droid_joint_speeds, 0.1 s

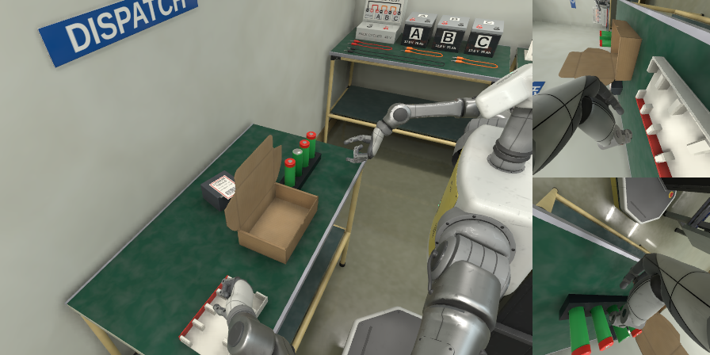R joints -20 76 4 116 -83 44 19, 474 -398 111, 92 18 -35, -39 54 -75, 31, tips 13 18 134, 17 84 135, 7 47 80, -11 43 71. L joints 10 86 -44 120 20 1 -10, 568 366 97, 76 1 -65, -11 99 -12, 19, tips 15 -26 134, 16 -75 135, 7 -47 80, -11 -43 71. Torso joints 721. Base. Camera 208 726 939, 38 -66 -65, -88 -48 -3

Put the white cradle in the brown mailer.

[0.74, -0.30, -0.72, 0.04, -0.30, -0.26, 1.47, 0.70, 0.000, 0.000, 0.000, 0.000, 0.000, 0.000, 0.000, 0.000, 0.000, 0.000, 0.000, 0.000, 0.33, 0.11, -0.51, -0.15, -0.25, 0.28, -0.19, 0.81, 0.000, 0.000, 0.000, 0.000, 0.000, 0.000, 0.000, 0.000, 0.000, 0.000, 0.000, 0.000, -0.001, 0.000, 0.000, 0.00]
